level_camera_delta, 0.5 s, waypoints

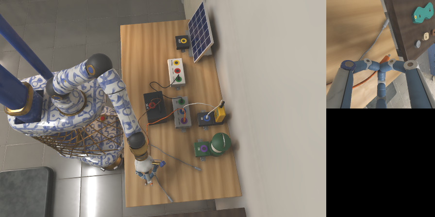R -89 1171 121, 17 82 -55, -72 -27 -64, 1, tips 0 -10 132, 6 3 129, -7 6 133. Base. Camera 2034, -2 93 38, 100 2 0

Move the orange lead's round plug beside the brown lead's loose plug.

R405510535501544501499t500506497i495498497m508493493 B500500500
